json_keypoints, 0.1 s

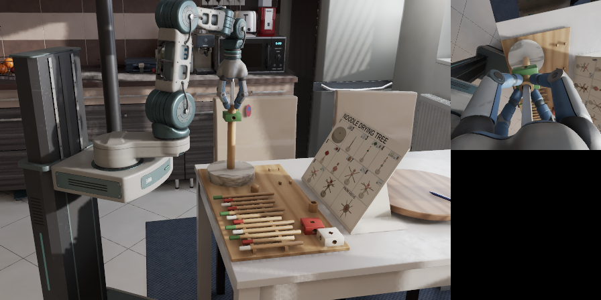R 271 392 1049, 0 0 -100, 92 -38 0, 26, tips 0 -21 157, 23 0 157, 0 24 157, -22 0 158. Base. Camera 816 -1087 1439, -34 88 -34, 93 36 1
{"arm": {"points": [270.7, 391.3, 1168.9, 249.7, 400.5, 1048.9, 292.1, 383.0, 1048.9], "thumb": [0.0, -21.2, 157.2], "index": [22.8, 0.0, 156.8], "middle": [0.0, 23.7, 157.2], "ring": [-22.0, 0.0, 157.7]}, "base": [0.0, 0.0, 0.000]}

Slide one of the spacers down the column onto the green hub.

{"arm": {"points": [270.6, 391.3, 1168.9, 247.0, 401.6, 1048.9, 294.9, 381.9, 1048.9], "thumb": [0.0, -25.2, 157.2], "index": [26.8, 0.0, 156.8], "middle": [0.0, 27.7, 157.2], "ring": [-26.0, 0.0, 157.7]}, "base": [0.0, 0.1, 0.000]}
